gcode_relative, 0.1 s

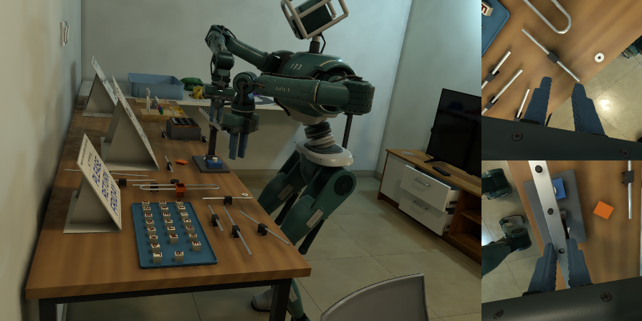R 394 19 182, 6 0 -100, 100 -1 6, 14. L 412 364 155, 1 -1 -100, -86 -50 -1, 27. Base. Camera 797 1496 509, -32 -90 -30, -95 30 11

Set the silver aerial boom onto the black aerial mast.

T1 G91 G1 X0.9 Y-0.5 Z-0.7 A0.0 B0.0 C0.0 S0.0
